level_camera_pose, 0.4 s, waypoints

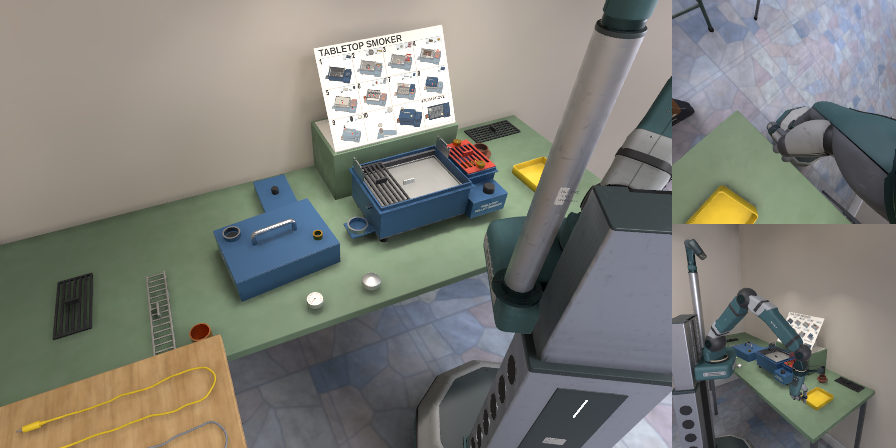R 850 772 1000, -33 82 48, 29 57 -77, 0, tips 47 63 109, 20 47 121, 5 41 112. Base. Camera 960, -2 69 72, 100 3 0
R713693500467582548529557423000t500500500i500500500m500500500 B500500500

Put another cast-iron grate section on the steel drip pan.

R712693501467582548529557423000 B587508614
